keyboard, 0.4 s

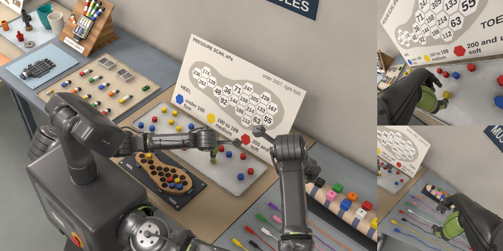R 229 1013 768, -15 98 -11, 70 18 69, 38, tips 15 21 124, 24 73 125, 6 73 125, -10 40 66, -21 39 59. L 38 1328 1146, 0 100 0, -10 0 -99, 19, tips 15 -23 125, 15 -71 126, 6 -43 74, -10 -40 66, -21 -39 60. Base. Camera 1373, -3 71 70, 100 4 0

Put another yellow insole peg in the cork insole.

R> x1 L> a1 f17 s1 q2 x15 thumb 0 -7 0 index 1 9 0
